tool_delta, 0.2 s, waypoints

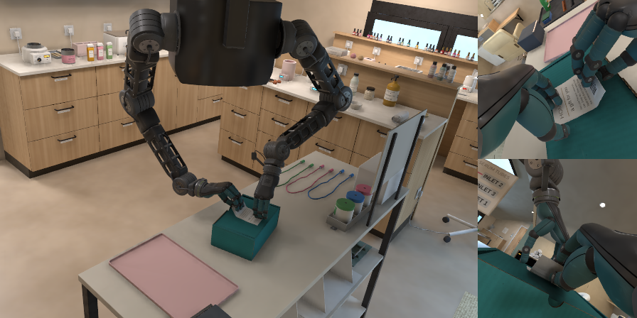R 86 798 1228, 75 55 -36, 48 -83 -28, 0, tips 15 40 124, 21 53 125, 4 55 125, -12 53 121. L 161 806 1219, 5 100 2, 32 -3 95, 35, tips 15 -21 125, 21 -71 125, 4 -72 125, -12 -73 121. Base. Camera 1770, 5 45 89, 99 -11 0

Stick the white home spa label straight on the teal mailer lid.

R500502500500500500500t500498500i500502500m500502500r500503500 L499502503499500500501t500500500i500500500m500501500r500502500 B500500500
